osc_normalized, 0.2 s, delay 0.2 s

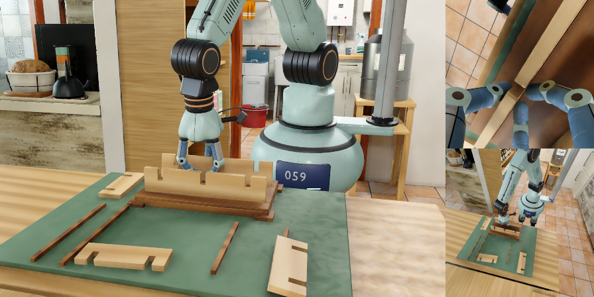R 358 -200 51, -19 1 -98, 98 -1 -19, 16, tips 0 -18 144, 13 8 143, -13 9 143. Base. Camera 1211 52 358, -93 -23 -27, -24 97 0

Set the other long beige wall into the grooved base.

[0.009, 0.002, 0.000, -0.003, 0.062, -0.001, 1.00, 0.000, 0.008, -0.004, -0.010, -0.010, -0.004, 0.014, -0.007, -0.002, 0.000, 0.000, 0.000]
